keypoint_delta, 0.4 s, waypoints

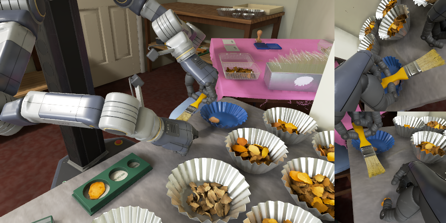R 14 394 504, -3 85 53, 100 -1 6, 19, tips 17 23 107, 17 71 108, 6 44 74, -10 40 66, -21 39 60. L 96 334 614, 10 99 11, -76 0 65, 4, tips 17 -33 107, 18 -58 108, 6 -45 62, -10 -43 56, -22 -42 51. Base. Camera 405, -1 51 86, 100 2 0

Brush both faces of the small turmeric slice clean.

R492483525505526444495525448t500502499i501495499m500500498r500500499l500500498 L521484533481503472476503480t502493497i501507497m500501501r500500500l501501501 B500500500
